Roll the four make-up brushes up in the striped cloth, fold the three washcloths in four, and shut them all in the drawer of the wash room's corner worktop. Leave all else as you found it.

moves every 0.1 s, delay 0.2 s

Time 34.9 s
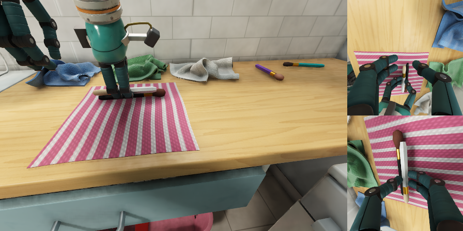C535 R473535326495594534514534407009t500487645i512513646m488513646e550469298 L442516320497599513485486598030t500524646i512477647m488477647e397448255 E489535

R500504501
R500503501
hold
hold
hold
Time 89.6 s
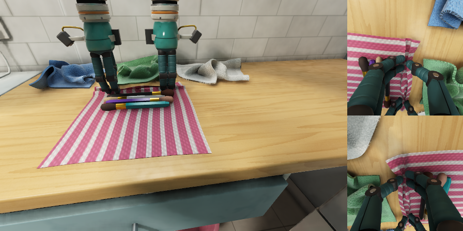C535 R498541346500600499514499401003t500488645i512507647m488509647e556479299 L463542341500600499486501599000t500510645i512492647m488492647e432469276 E489535

Rt500505500m500495500 Lt500495500
Rt500505500m500495500 Lt500494499
Rt500502499m500498499 Lt500494498i500505498m500506498
Rt500508496i500492496m500494497 Lt500489494i500510495m500511495
Rt500514493i500488494m500489495 Lt500484491i500515493m500515493
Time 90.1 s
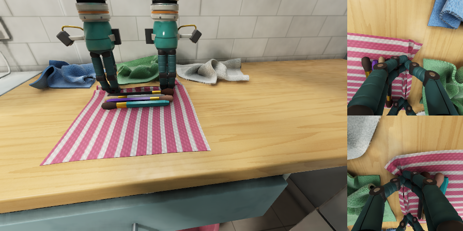C535 R498541346500600499514499401000t500493646i512503648m488503647e556479299 L463542341500600499486501599000t500506646i512497648m488497648e432469276 E489535

Rt500517491i500486492m500487493 Lt500484491i500514493m500514493
Ri500488494
Rt500513493
Rm500490495
hold
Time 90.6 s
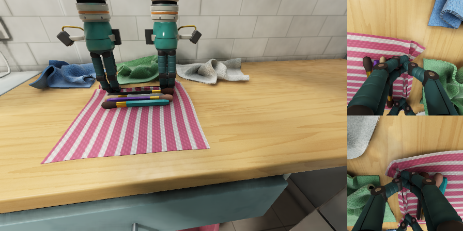C535 R498542346500600498514499401000t500498644i512499646m488499645e556479299 L464542341500600499486501599000t500502645i512499647m488501647e432469276 E489535

hold
hold
hold
R501501500
L500500500
